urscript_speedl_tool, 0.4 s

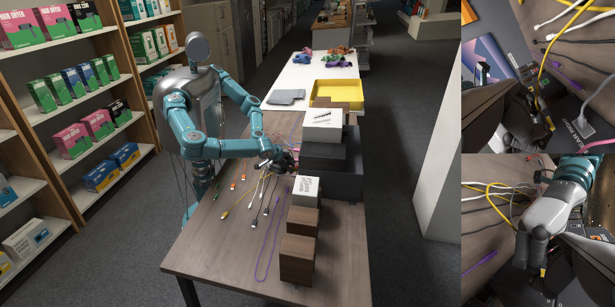R 198 725 982, 58 79 -21, 28 6 96, 6, tips 17 33 106, 18 62 109, 7 45 62. L 174 722 985, 86 35 -37, 39 0 92, 2, tips 18 -32 107, 19 -55 108, 6 -44 74. Base. Camera 830, -6 52 85, 99 12 0

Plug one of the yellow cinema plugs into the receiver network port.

speedl(in_tool([-0.002, 0.001, 0.002, 0.00, 0.00, 0.00]), a=5) # right
rq_move(255) # right
set_thumb([0.000, 0.000, 0.000]) # right
set_index([0.000, 0.000, 0.000]) # right
set_middle([0.000, 0.000, 0.000]) # right
speedl(in_tool([-0.008, 0.001, 0.017, 0.00, 0.00, 0.00]), a=5) # left
rq_move(255) # left
set_thumb([0.001, -0.013, -0.007]) # left
set_index([0.000, 0.012, -0.009]) # left
set_middle([0.000, 0.000, 0.000]) # left
set_base([0.000, 0.000, 0.000])
